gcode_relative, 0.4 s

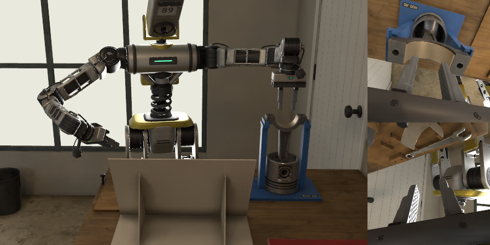R 341 -226 152, -46 67 -58, -67 -69 -26, 33. L 515 390 326, 0 0 -100, -17 -98 0, 34. Base. Camera 1928 -198 737, -94 15 -30, 15 99 0

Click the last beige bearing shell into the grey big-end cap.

T1 G91 G1 X0.8 Y28.1 Z-32.9 A-29.4 B-21.6 C22.9 S32.9
